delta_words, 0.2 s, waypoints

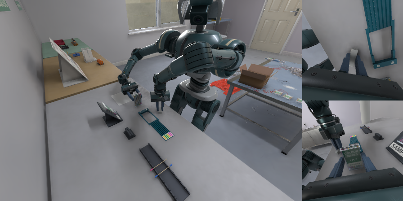R -115 497 735, 55 26 -79, -82 0 -57, 51. L 35 538 659, 0 100 1, -100 0 -7, 17. Base. Camera 558, -2 58 81, 100 4 0

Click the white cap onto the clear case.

R down 3 tipaway 1 close 2 L right 0 close 6 B500500500
